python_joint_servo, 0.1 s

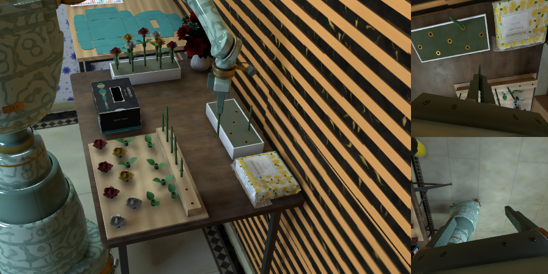R joints 64 67 -62 125 120 -118 95, 368 -298 283, 0 0 -100, 0 -100 0, 110. L joints 97 84 -119 88 115 -77 77, 368 552 188, -1 -3 -100, 79 -62 1, 6. Torso joints 400. Base. Camera 1339 -183 1040, -64 45 -62, 55 83 4
right.servo_j([1.109, 1.164, -1.088, 2.190, 2.090, -2.062, 1.661])
right.gripper.move(0.110)
left.servo_j([1.701, 1.458, -2.070, 1.541, 2.003, -1.342, 1.344])
left.gripper.move(0.006)
torso.move(0.400)
base.move(0.000, 0.000, 0.000)

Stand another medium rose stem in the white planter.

right.servo_j([1.110, 1.163, -1.088, 2.190, 2.090, -2.063, 1.662])
left.servo_j([1.676, 1.523, -2.051, 1.452, 2.040, -1.354, 1.188])
left.gripper.move(0.000)
